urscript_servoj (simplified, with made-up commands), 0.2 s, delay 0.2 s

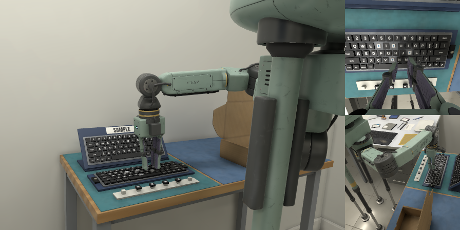R joints 28 108 -88 117 -74 88 75, 593 215 42, 2 -6 -100, 23 -97 7, 24. Torso joints 616. Camera -260 420 352, 94 -30 -17, -29 -95 5
servoj([0.4823, 1.8860, -1.5297, 2.0359, -1.2898, 1.5296, 1.3098])
rq_move(204)
set_torso([0.616])

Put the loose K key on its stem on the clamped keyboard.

servoj([0.7484, 1.8658, -1.4414, 2.3176, -1.2699, 1.4703, 1.3535])
